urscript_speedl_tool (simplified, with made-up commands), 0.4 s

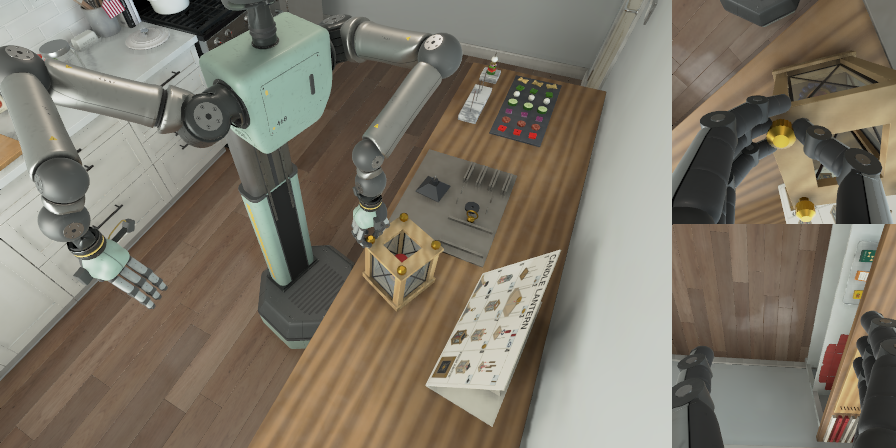R -505 764 432, 0 100 -1, 94 -1 -33, 126, tips 0 -75 145, 23 74 147, 0 74 147, -23 74 147. L 43 967 684, 0 100 0, 94 0 33, 17, tips 0 16 144, 23 -4 145, 0 -18 147, -23 -12 146. Base. Camera 1188, -5 80 60, 100 6 0

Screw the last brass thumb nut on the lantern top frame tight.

right: speedl(in_tool([0.000, 0.000, 0.000, 0.00, 0.00, 0.00]), a=5)
right: rq_move(0)
right: set_thumb([0.000, 0.000, 0.000])
right: set_index([0.000, 0.000, 0.000])
right: set_middle([0.000, 0.000, 0.000])
right: set_ring([0.000, 0.000, 0.000])
left: speedl(in_tool([-0.010, 0.014, 0.001, 0.02, 0.00, 2.20]), a=5)
left: rq_move(252)
left: set_thumb([0.000, -0.004, 0.000])
left: set_index([0.000, 0.000, 0.000])
left: set_middle([0.000, 0.000, 0.000])
left: set_ring([0.000, 0.003, -0.003])
set_base([0.000, 0.000, 0.000])
